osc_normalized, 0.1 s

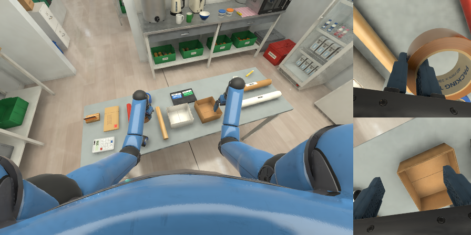R 528 -351 197, 0 0 -100, 0 100 0, 94. L 549 157 129, 1 0 -100, 51 86 0, 19. Base. Camera 94 -6 894, 49 -4 -87, -8 -100 0

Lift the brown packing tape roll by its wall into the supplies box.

[0.000, 0.000, 0.000, 0.000, 0.000, 0.000, -1.00, -0.001, -0.001, 0.013, 0.000, 0.000, 0.000, 1.00, 0.000, 0.000, 0.000]
